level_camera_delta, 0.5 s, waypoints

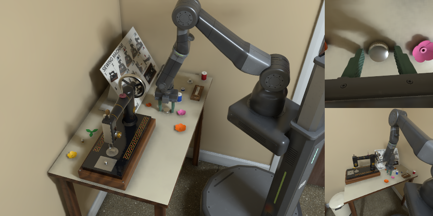R 21 1214 1343, 0 100 0, 99 0 -17, 52. Base. Camera 1231, 0 67 74, 100 0 0

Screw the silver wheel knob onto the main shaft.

R500500500500500500482 B500500500
